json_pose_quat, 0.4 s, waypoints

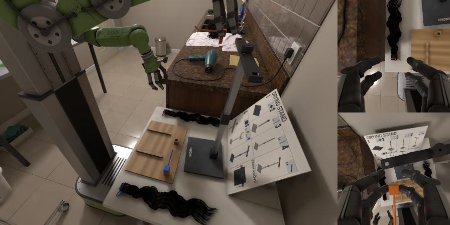R 602 102 525, 36 -6 -93, -13 -99 1, 32, tips 18 -24 146, 18 24 147, -18 16 145, -18 -16 145. L 329 215 219, 35 9 -93, -1 -99 -10, 52, tips 19 34 147, 18 -34 146, -18 -34 146, -18 34 146. Base. Camera 574 -477 650, -21 73 -65, 96 28 0
{"right": {"position": [0.602, 0.102, 0.525], "rotation": [0.018, 0.981, -0.065, 0.184], "gripper": 0.032, "thumb": [0.018, -0.024, 0.146], "index": [0.018, 0.024, 0.147], "middle": [-0.018, 0.016, 0.145], "ring": [-0.018, -0.016, 0.145]}, "left": {"position": [0.329, 0.215, 0.219], "rotation": [0.050, -0.983, 0.012, -0.176], "gripper": 0.052, "thumb": [0.019, 0.034, 0.147], "index": [0.018, -0.034, 0.146], "middle": [-0.018, -0.034, 0.146], "ring": [-0.018, 0.034, 0.146]}, "base": [0.000, 0.000, 0.000]}

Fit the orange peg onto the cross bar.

{"right": {"position": [0.652, 0.115, 0.554], "rotation": [-0.003, 0.982, 0.030, 0.187], "index": [0.018, 0.024, 0.146], "middle": [-0.018, -0.001, 0.137], "ring": [-0.018, 0.002, 0.137]}, "left": {"middle": [-0.018, -0.034, 0.147]}}
